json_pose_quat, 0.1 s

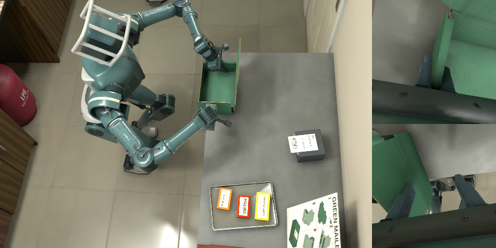R 494 -197 913, 0 40 -92, -11 -91 -40, 70. L 537 115 842, 49 -1 -87, -2 -100 0, 9. Base. Camera 655 -1036 2591, -15 43 -89, 99 9 -12
{"right": {"position": [0.494, -0.197, 0.913], "rotation": [0.203, -0.978, 0.052, 0.012], "gripper": 0.070}, "left": {"position": [0.537, 0.115, 0.842], "rotation": [0.003, 0.968, -0.008, 0.251], "gripper": 0.009}, "base": [0.000, 0.000, 0.000]}

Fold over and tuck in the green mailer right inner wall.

{"right": {"position": [0.511, -0.162, 0.921], "rotation": [0.156, -0.988, 0.020, 0.003]}, "left": {"position": [0.537, 0.113, 0.839], "rotation": [0.007, 0.965, -0.013, 0.261], "gripper": 0.005}}
